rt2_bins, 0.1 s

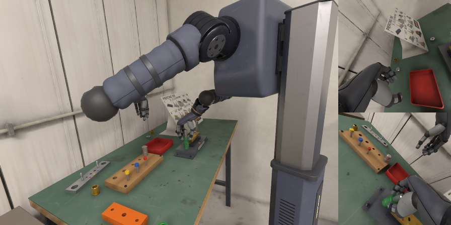R 317 85 907, 3 -2 -100, 83 56 1, 20, tips 16 29 124, 21 63 125, 4 65 126, -12 59 122, -28 61 109. L 500 200 1014, 0 0 -100, -77 64 0, 35, tips 15 -22 125, 21 -72 125, 4 -72 126, -13 -72 121, -28 -75 109. Base. Camera -240 598 1206, 78 -59 -21, -62 -78 -8

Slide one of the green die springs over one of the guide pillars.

0 128 128 127 128 128 128 241 128 128 128 128 128 128 128 128 128 128 128 128 128 128 128 128 128 128 128 128 128 161 128 128 128 128 128 128 128 128 128 128 128 128 128 128 128 128 128 128
